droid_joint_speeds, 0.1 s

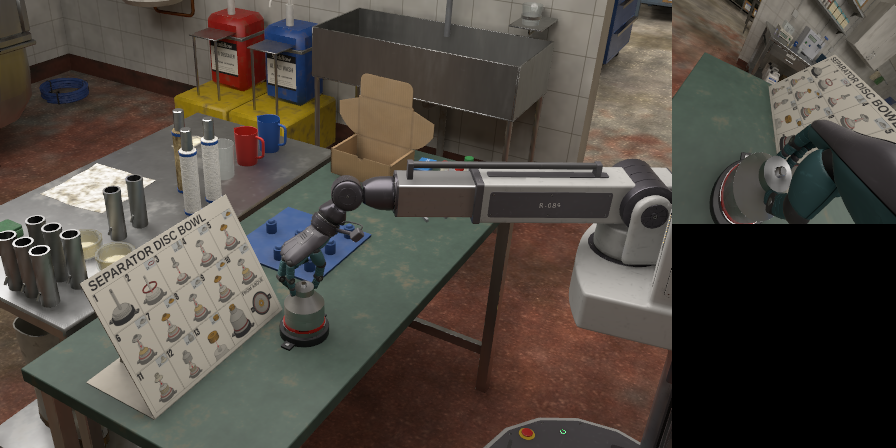R joints -24 90 143 17 -56 -28, 684 347 122, 1 0 -100, 68 73 1, 36, tips 16 18 122, 23 70 123, 6 67 122, -8 29 64, -16 31 56. Torso joints 678. Base. Camera 96 1568 1077, 33 -80 -51, -92 -39 1

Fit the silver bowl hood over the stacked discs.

[0.00, 0.00, 0.000, 0.00, 0.00, 0.00, 0.77, 0.000, 0.000, 0.000, 0.000, 0.000, 0.000, 0.000, 0.000, 0.000, 0.000, 0.000, 0.000, 0.000, 0.000, 0.000, 0.000, 0.000, 0.000, 0.00]
